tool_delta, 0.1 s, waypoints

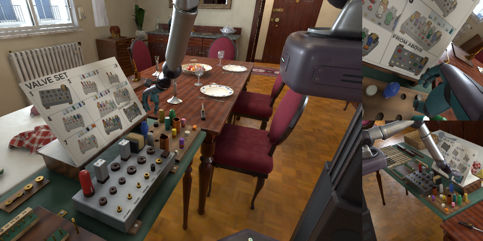R -129 416 841, 0 100 0, -77 0 64, 34, tips 15 22 124, 24 72 126, 6 71 125, -10 41 66, -21 39 59. Base. Camera 558, 1 49 87, 100 -2 0

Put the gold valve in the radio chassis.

R414532512500500500501t500499499i500501500m500501499r500500499l500500499 B500500500
